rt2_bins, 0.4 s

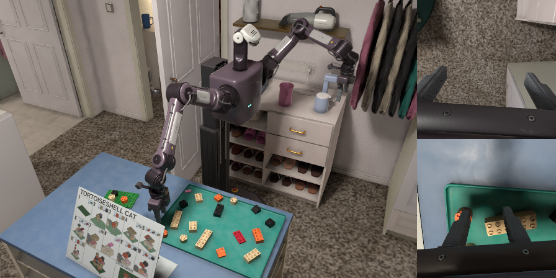R 91 -723 914, 0 0 -100, -30 95 0, 46. L 492 322 1138, 0 0 -100, 0 100 0, 110. Base. Camera 883 -1459 2036, -48 67 -57, 82 57 -3

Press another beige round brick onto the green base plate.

0 194 124 127 128 128 122 149 128 128 128 128 128 128 0 128 128 128
